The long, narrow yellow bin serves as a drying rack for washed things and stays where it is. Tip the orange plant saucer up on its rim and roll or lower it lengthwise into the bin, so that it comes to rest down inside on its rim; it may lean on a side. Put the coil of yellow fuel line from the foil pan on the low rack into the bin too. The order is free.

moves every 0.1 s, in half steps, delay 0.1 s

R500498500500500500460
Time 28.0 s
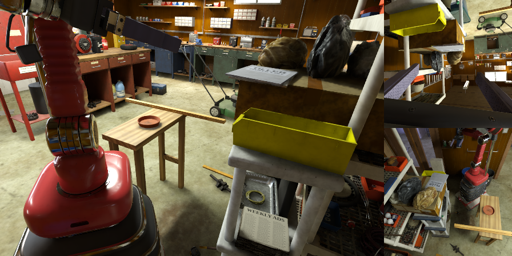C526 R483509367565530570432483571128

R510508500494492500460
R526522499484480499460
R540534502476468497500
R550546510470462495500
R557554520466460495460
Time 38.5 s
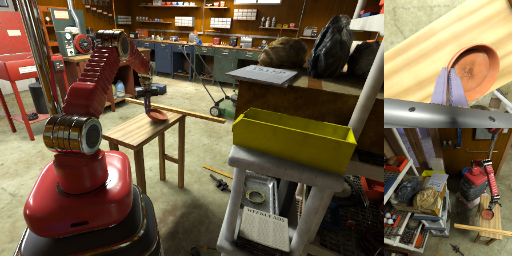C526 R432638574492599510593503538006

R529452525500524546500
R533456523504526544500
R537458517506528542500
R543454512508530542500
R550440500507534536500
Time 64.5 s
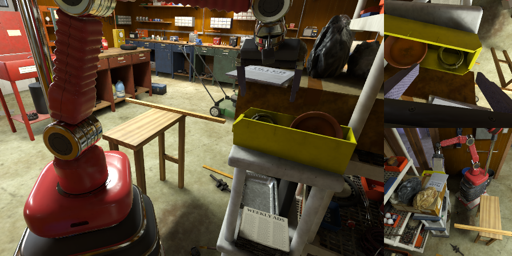C526 R558549403527586544410506543128

done
